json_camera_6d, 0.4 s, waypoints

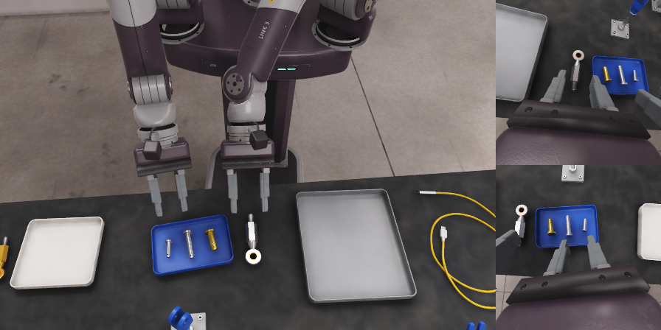R -145 77 709, 10 95 30, -96 17 -24, 35. L 2 75 712, 3 99 17, -100 4 -4, 46. Camera 690, 0 -58 -82
{"right": {"position": [-0.145, 0.077, 0.709], "rotation": [0.276, 0.263, -0.925, -0.956, 0.171, -0.237], "gripper": 0.035}, "left": {"position": [0.002, 0.075, 0.712], "rotation": [0.047, 0.167, -0.985, -0.998, 0.042, -0.040], "gripper": 0.046}}

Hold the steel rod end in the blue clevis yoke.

{"right": {"position": [-0.145, 0.076, 0.709], "rotation": [0.276, 0.262, -0.925, -0.956, 0.171, -0.237], "gripper": 0.035}, "left": {"position": [0.007, 0.129, 0.729], "rotation": [0.047, 0.166, -0.985, -0.998, 0.042, -0.040], "gripper": 0.046}}
